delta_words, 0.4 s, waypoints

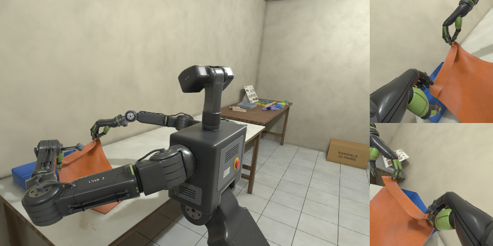R -462 427 1156, -49 87 -9, -85 -50 -17, 0, tips 13 47 122, 23 57 126, 3 57 126, -13 49 122, -27 51 109. L -537 466 923, -18 91 37, 40 41 -82, 50, tips 15 -15 124, 21 -80 125, 4 -79 125, -13 -80 122, -28 -82 109. Base. Camera 1438, 1 27 96, 100 -5 0

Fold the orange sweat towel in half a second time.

R right 0 ccw 1 tipright 1t506524487i497480492m502490495r500500500l500501500 L right 0 tipaway 0 close 1t500500500i500501500m501498500r500500500l500501500 B500500500
